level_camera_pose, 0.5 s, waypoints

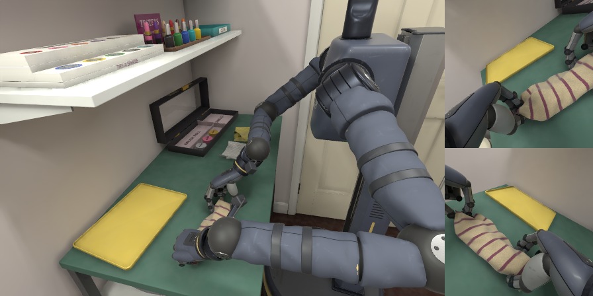R -33 543 559, -7 96 -27, -99 -3 12, 45, tips 15 15 125, 24 76 126, 6 74 126, -10 40 66, -22 39 59. L -95 543 390, 2 98 18, 89 6 -44, 0, tips 15 -42 123, 24 -54 125, 6 -53 124, -10 -43 56, -22 -42 51. Base. Camera 1021, -3 50 87, 100 6 0
R492636390493596473401497512045t500500500i500500500m500500500r500500500l500500500 L476636348502598518589506456000t500500500i500500500m500500500r500500500l500500500 B500500500

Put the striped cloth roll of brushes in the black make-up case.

R492636390493596473401497512035t500506499i499495499m500495499r500501495l501501495 Lt501489496i498507497m500506497
